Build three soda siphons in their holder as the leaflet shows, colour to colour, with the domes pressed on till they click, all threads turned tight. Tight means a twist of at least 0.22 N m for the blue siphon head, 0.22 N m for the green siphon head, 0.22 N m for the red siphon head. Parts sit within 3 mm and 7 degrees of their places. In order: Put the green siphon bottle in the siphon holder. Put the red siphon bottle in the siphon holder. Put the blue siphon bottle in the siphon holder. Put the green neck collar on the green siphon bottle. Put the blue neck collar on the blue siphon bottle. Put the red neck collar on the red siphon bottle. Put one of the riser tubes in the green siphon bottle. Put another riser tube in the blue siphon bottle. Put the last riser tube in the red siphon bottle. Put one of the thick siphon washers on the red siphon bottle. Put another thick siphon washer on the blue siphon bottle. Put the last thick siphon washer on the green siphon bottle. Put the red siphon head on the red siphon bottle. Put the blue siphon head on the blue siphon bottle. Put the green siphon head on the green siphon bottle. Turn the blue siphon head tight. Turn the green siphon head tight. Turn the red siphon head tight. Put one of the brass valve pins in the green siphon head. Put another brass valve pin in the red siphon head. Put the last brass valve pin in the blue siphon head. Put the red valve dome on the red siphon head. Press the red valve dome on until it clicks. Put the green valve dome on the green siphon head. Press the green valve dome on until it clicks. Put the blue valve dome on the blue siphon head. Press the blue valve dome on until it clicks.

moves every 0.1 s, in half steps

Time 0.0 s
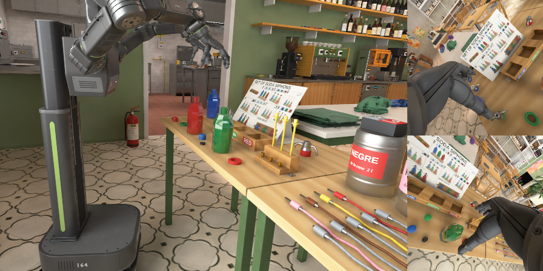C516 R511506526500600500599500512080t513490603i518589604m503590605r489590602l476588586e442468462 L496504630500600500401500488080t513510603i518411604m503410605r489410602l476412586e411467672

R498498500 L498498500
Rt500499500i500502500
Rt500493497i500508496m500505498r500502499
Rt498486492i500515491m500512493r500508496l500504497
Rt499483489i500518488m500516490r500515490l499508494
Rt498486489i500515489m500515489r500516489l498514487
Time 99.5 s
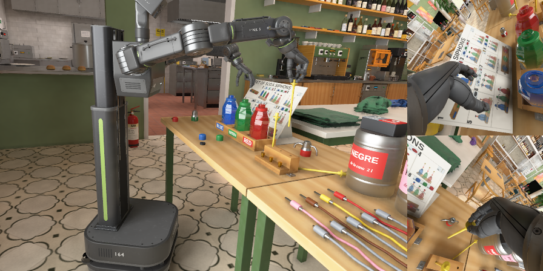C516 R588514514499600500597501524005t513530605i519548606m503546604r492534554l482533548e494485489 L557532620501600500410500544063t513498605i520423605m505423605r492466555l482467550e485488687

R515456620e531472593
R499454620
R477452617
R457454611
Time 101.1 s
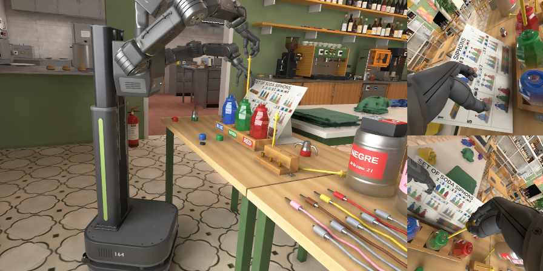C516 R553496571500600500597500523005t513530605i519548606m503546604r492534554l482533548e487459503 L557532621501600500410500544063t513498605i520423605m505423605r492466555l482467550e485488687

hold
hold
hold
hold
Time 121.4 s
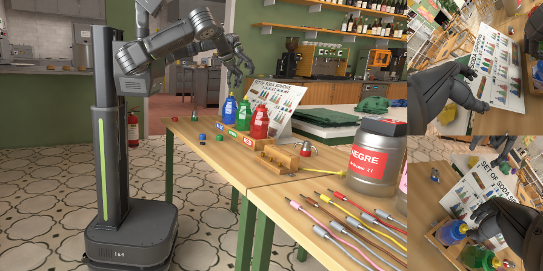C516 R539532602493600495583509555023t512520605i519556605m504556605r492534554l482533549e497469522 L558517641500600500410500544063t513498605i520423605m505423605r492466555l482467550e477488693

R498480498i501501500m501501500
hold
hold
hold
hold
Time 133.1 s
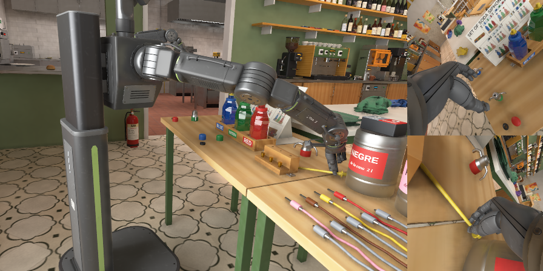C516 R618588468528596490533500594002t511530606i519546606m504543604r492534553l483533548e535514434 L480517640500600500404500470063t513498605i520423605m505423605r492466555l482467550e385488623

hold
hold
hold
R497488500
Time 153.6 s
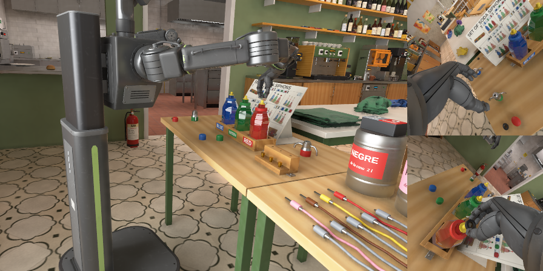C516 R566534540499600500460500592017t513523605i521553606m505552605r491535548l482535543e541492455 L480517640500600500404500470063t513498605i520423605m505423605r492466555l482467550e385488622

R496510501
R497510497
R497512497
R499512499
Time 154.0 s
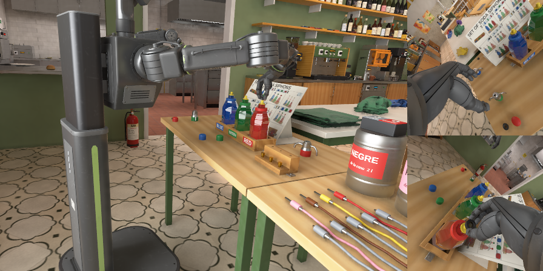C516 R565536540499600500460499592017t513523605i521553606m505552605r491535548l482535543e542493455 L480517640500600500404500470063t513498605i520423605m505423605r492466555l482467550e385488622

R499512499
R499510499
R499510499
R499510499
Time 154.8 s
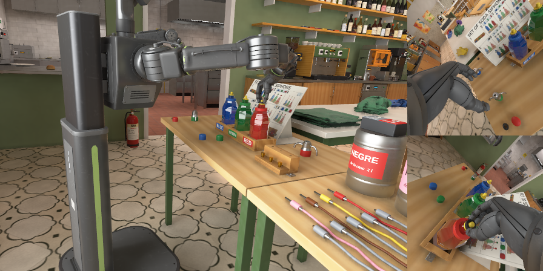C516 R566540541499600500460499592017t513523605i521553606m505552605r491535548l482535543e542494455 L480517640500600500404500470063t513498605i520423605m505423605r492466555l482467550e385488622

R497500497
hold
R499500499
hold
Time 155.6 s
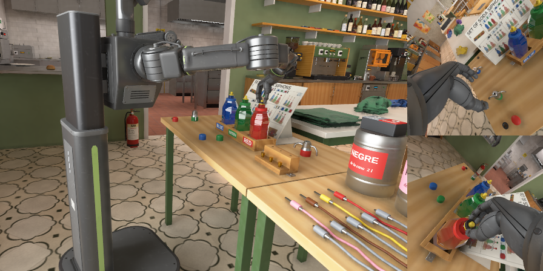C516 R566540540499600500460499592020t513521605i521554606m505553605r491535547l482535543e542495455 L479520642500600500404500471055t512495605i520428605m505427605r492466555l482467550e384489623

R499494499t500499500i500502500m500502500 L465578524500504500500t500499500i500501500m500501500
R499482499t500498500i500502500m500503500 L458594528t500493500i500503500m500504499r500500499l500500499
R500466494t500495500i499507500m500506500r500500501l500500501 L455602531500504500500t501500500i500501500m500501500r500500501l500500501
R504452479t500493500i499509500m500509501r500499503l501498502e496480493 L453604533t500494500i500504500m500504500r499500500l500500499
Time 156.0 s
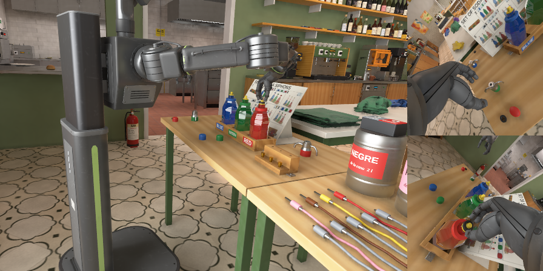C516 R566537540499600500460499592028t513518605i520559606m505558605r491535548l482535543e542494455 L472537647500600500404500473049t513491605i520430605m505430605r492466555l482467550e378496622

R514448458t500495499m500507500l500498504e493480479 L453606533500504500500t500501500i500499500m500499500r500500501l500500501
R525464432501500499500t500498500r500499505l500499503e492488463 L452606531i500499500
R534486415r500500504 L452606531501504499500
R531502421i500500499r500500503l501500501 L458604528
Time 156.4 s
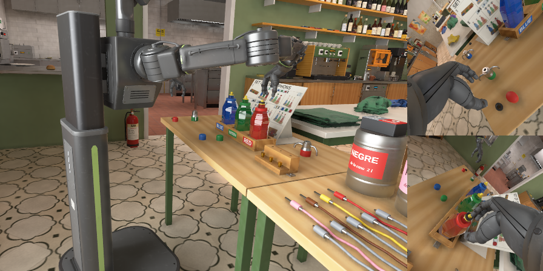C516 R570531528500600501460499592036t512515605i520564606m505563605r492534553l482533547e540492449 L463557653500600500403500475049t512492605i520430605m505429605r492466556l482467550e373502621

R524504439499500499500r500500502l501500501 L465602524500502500500
R511502466r500500502l500500501 L475598517500502500500
Rl500500501 L483590511
R499500496l500500501 L489572506e517510508
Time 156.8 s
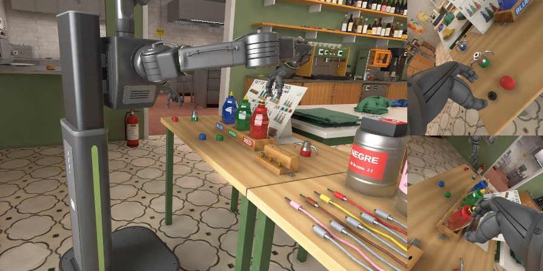C516 R573532523500600500460500592036t512515605i520564605m505563605r492534555l482533548e539493444 L459574656500600499403500476050t512492605i520430605m505429605r492466556l482467550e373506621

Rl500500501 L496552501e517502508
Rl500500501 L499528499e514500506
Rl500500501
Rl501500501
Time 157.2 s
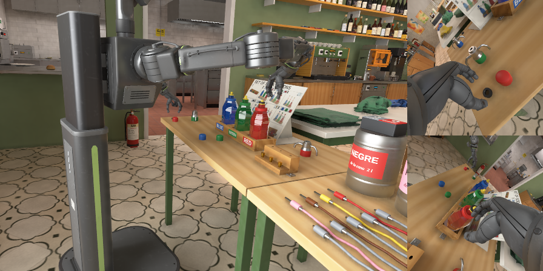C516 R573532523500600500460500592036t512515605i520564605m505563605r492534555l482533549e539493444 L459580656500600500403500476050t512492605i520430605m505429605r492466556l482467550e375507622

R499498499
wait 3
L500510500t500496500i500505500m500505500
L500522500
L501534499501500501500t500496500i500505500m500505500
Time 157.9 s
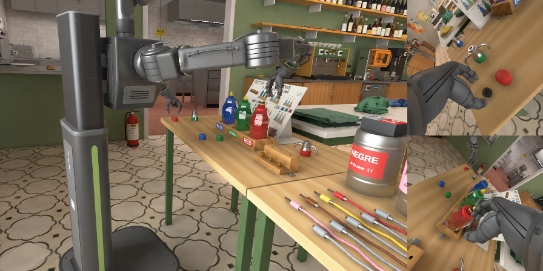C516 R573532523500600500460500592036t512515605i520564605m505563605r492534555l482533550e539493444 L459581657500600500403500476044t513489605i520433605m505433605r492466556l482467550e375507622

L500542497t500496500i500505500m500505500
L500538497t500496500i500505500m500505500
L499532499t500496500i500505500m500505500
L499518499t500495500i500505500m500505500
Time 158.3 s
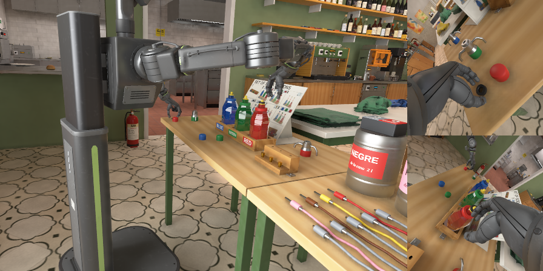C516 R573532523500600500460500592036t512515605i520564605m505563605r492534555l482533550e539493444 L459588657500600500403500476033t513485605i520439605m505439605r492466556l482467550e378509623

Lt500495500i500505500m500505500
Lt500495500i500505500m500505500
Lt500495500i500505500m500505500
Lt500494500i500505500m500505500
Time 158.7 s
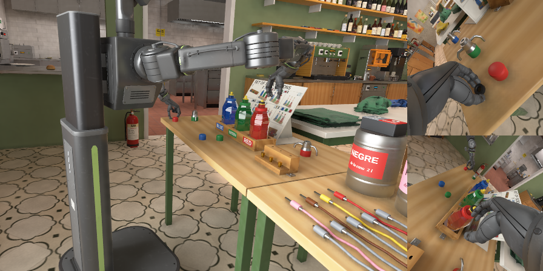C516 R573532523500600500460500592036t512515605i520564605m505563605r492534555l482533550e539493444 L459589657500600500403500476022t513480605i520445605m505445605r492466556l482467550e379509623

Lt500494500i500506500m500505500
Lt500499499i500501499m500505500
Lt500495498i499503499m500501499
Lt501489497i499504498m500502498r500500498l500500498
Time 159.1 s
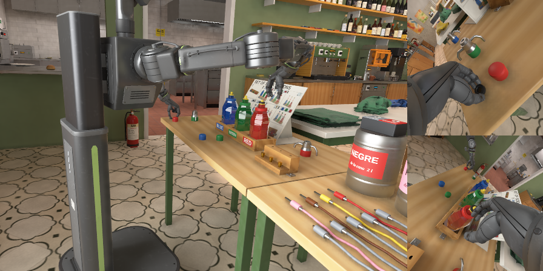C516 R573532523500600500460500592036t512515605i520564605m505563605r492534555l482533550e539493444 L459589657500600500403500476019t513479605i520447605m505448606r492466556l482467550e379509623

L499496499t501487497i499505499
L500480497t501489498m500503499r500500497l501500498
L506460494m500504499l501500498
L521438484i499507498r500500498
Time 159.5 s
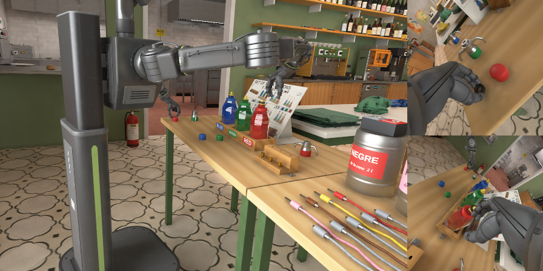C516 R573532523500600500460500592036t512515605i520564605m505563605r492534555l482533550e539493444 L460587656500600500403500476017t513477605i520446606m506447605r492466553l483467548e378509623

L540426472r500500498l500500498
L562424455
L581428442t501489497r500500498l500500498
L592434434t501488497i499507498m499505498r500500498e557472514
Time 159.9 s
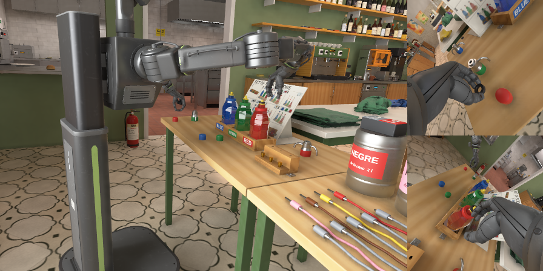C516 R573532523500600500460500592036t512515605i520564605m505563605r492534555l482533550e539493444 L469574650500600500403500476017t512477605i520447606m506447605r492466551l482467546e380505623

L593436432t502487497i498508498r500500498l500499498e568466514
L593436432r499500498
L593436432m500505498r499499498
L593436432l500499499
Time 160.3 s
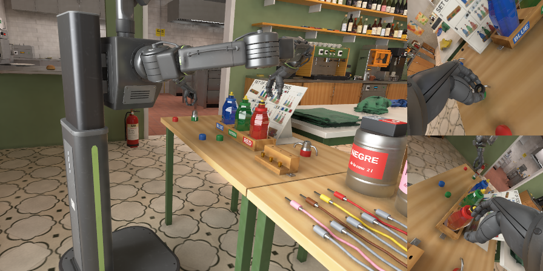C516 R573532523500600500460500592036t512515605i520564605m505563605r492534555l482533550e539493444 L486563638499600500403499476017t513477605i520446606m505448605r492466548l482466544e392499625

L593436432
L593436432e589464496
L593438432e593458489
L593436432500502497500t501487496r500499499
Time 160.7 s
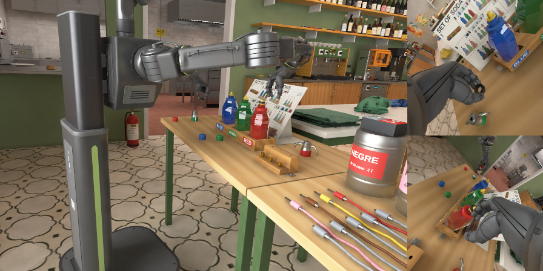C516 R573532523500600500460500592036t512515605i520564605m505563605r492534555l482533550e539493444 L504551626499600500403499476017t513477605i520446606m505448605r491465548l482465543e407493625

L593436432
L593436432
L592436434
L592438434e596468458
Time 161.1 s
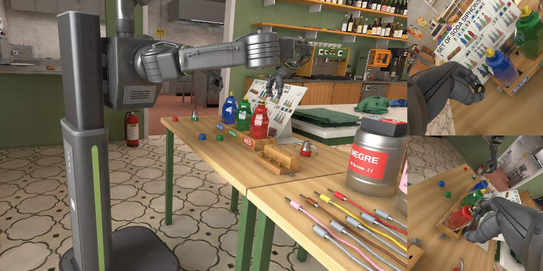C516 R573532523500600500460500592036t512515605i520564605m505563605r492534555l482533550e539493444 L519542616500600500403500477017t513477605i520446606m505448605r491465547l482465543e424487621

L591440435e593470452
L582452441e586476451
L568472449e574492458
L542498466
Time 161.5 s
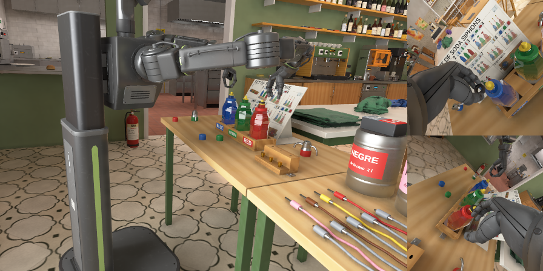C516 R573532522500600500460500592036t512515605i520564605m505563605r492534555l482533550e539493444 L535532604500600500403500477017t513477605i520446606m505448605r491465547l482465543e439482612

L520518483
L504520496
hold
hold
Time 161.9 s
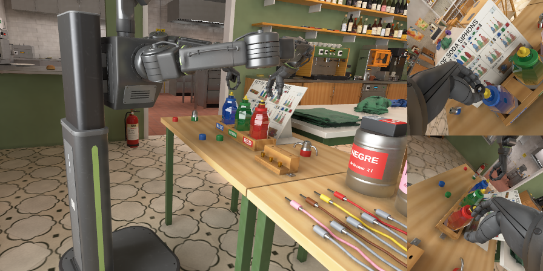C516 R573532523500600500460500592036t512515605i520564605m505563605r492534555l482533550e539493444 L539534601500600500403500477017t513477605i520446606m505448605r491465547l482465543e442484611

hold
hold
hold
Lt500488497r500499500
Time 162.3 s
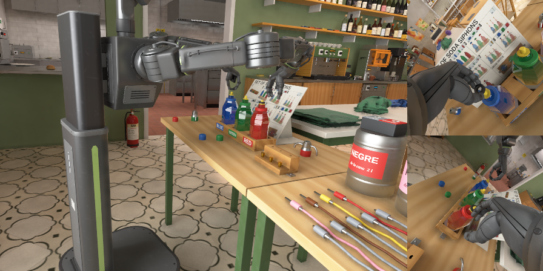C516 R573532522500600500460500592036t512515605i520564605m505563605r492534555l482533550e539493444 L539534601500600500403500477017t513477605i520446606m505448605r491465547l482465543e442484611

hold
hold
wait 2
L496498501
hold
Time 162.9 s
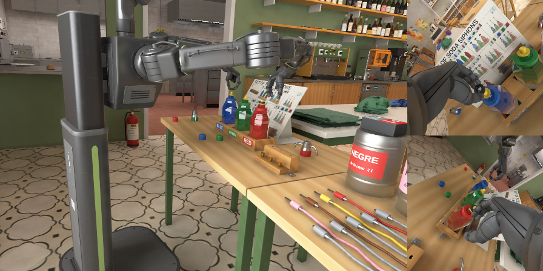C516 R573532522500600500460500592036t512515605i520564605m505563605r492534555l482533550e539493444 L539534601500600500403500477017t512477605i520447606m505448605r492464547l482465543e442484611

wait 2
L496500501
L494502503497500500500
L494506503
L494508503
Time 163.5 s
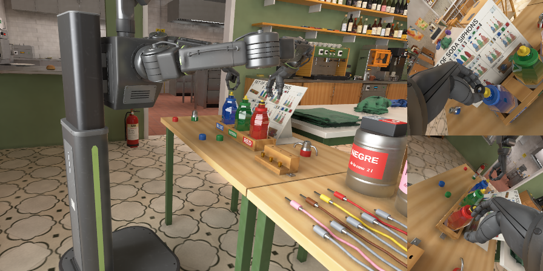C516 R573532522500600500460500592036t512515605i520564605m505563605r492534555l482533550e539493444 L539535602500600499403500477017t512477605i520447606m505448605r492464547l482465543e442484611

L496512501499500499500
L497512500t502487497
L497512500
L497510500
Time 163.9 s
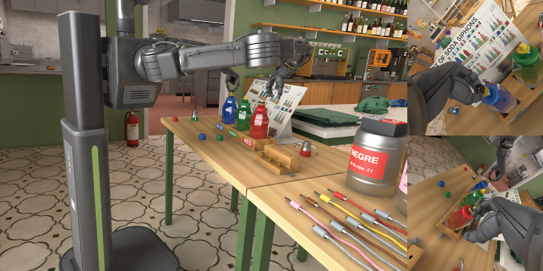C516 R573532522500600500460500592036t512515605i520564605m505563605r492534555l482533550e539493444 L539537602501600499403500477017t512477605i520447606m505448605r492464547l482465543e442486612

L496510499
L496510499
L497512500
L497512500
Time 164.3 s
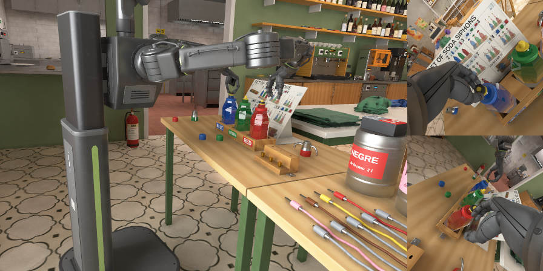C516 R573532522500600500460500592036t512515605i520564605m505563605r492534555l482533550e539493444 L539539602501600499403500477017t512477605i520447606m505448605r492464547l482465543e442487612

L497510500
hold
hold
hold
L497498500t501494499i500504499m500503499
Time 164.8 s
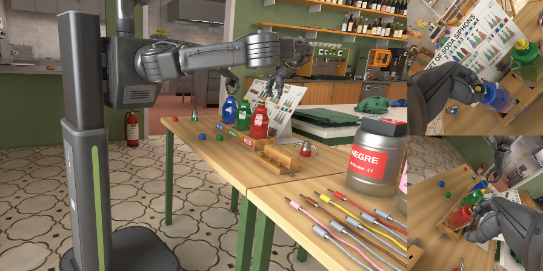C516 R573532522500600500460500592036t512515605i520564605m505563605r492534555l482533550e539493444 L539540602501600499403500477017t512477605i520447606m505448605r492464547l482465543e442487612

Lt499500500i500501500m500501500
Lt500501500i500499500m500499500
L497496500t500501500i499498500m500498500
L497486500t500501500i500497500m500497500
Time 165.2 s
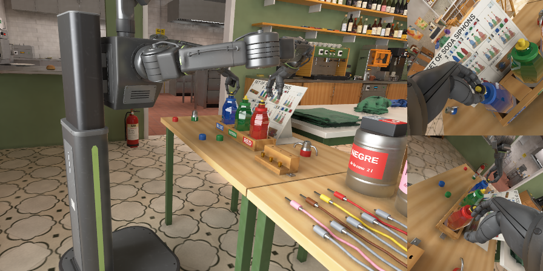C516 R573532522500600500460500592036t512515605i520564605m505563605r492534555l482533550e539493444 L539540602501600499403500477020t512479605i520445606m505447605r492464547l482465543e442487612

L497472500t500502500i500497500m500497500
L497450500t501507500i500492500m500492500r500502502l500500501
L497430500t501506499i500492499m500492500r500502503l500502504e499470490
L497410500r500502506e500462486
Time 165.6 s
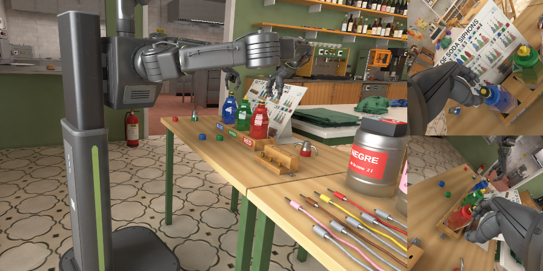C516 R573532522500600500460500592036t512515605i520564605m505563605r492534555l482533550e539493444 L539533602501600499403500477033t512484605i520438606m505439605r492465549l482466545e441484611

L497400500m500497500l500501502e500460483
L497402500l501500501
L496412499r500500502l501500501
L494434500i500501500r500500502
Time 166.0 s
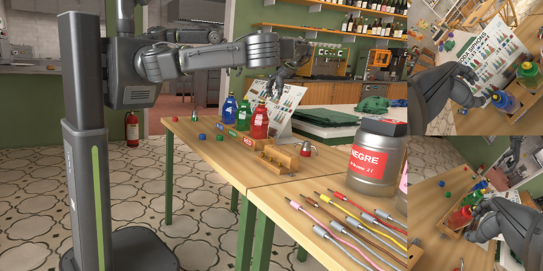C516 R573532522500600500460500592036t512515605i520564605m505563605r492534555l482533550e539493444 L539516602501600499403500477037t512485604i520436605m505436605r492466554l482467547e441477609

L496454501l500500501
L497474500l500500501
Ll500500502
hold
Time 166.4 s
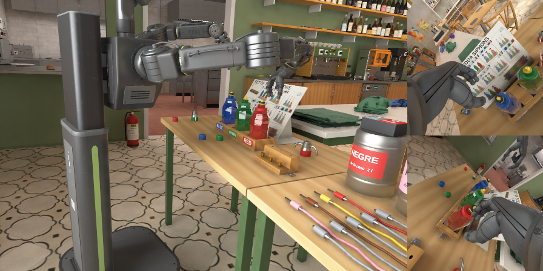C516 R573532522500600500460500592036t512515605i520564605m505563605r492534555l482533550e539493444 L539510602501600499403500477036t512485604i520437605m505436605r492466555l482467549e441475608

hold
B501500499
B505503492
B513509479
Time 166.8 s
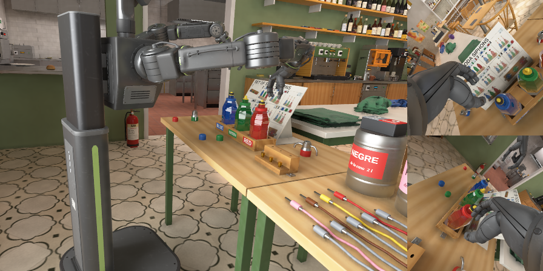C516 R574532521500600501462500592036t512515605i520564605m505563605r492534555l482533550e539493444 L541510601501600499402500479036t512485604i520437605m505436605r492466555l482467550e443475608

B523515464
B532519451
B538523441
B543526433
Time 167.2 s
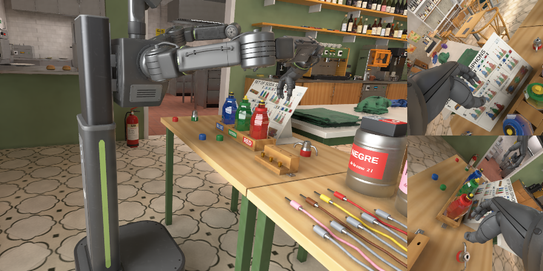C516 R582532513500600500476500597036t512515605i520564605m505563605r492534555l482533550e536493442 L562510597500600499400500494036t512485604i520437605m505436605r492466555l482467550e463476618

B546527429
B547527428
B545526431
B540524438
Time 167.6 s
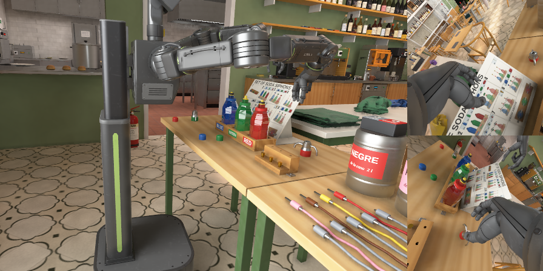C516 R591532499500600500498500600036t512515605i520564605m505563605r492534555l482533550e531493440 L590510586500600499401500515036t512485604i520437605m505436605r492466555l482467550e498475627

B534520447
B527516458
B518511472
B508505487
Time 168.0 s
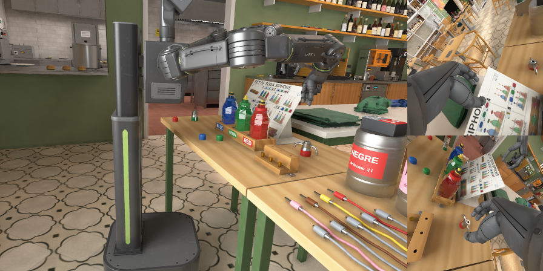C516 R595532491500600500509500600036t512515605i520564605m505563605r492534555l482533550e527493439 L603510577500600499404500526036t512485604i520437605m505436605r492466555l482467550e519475629

hold
hold
hold
hold
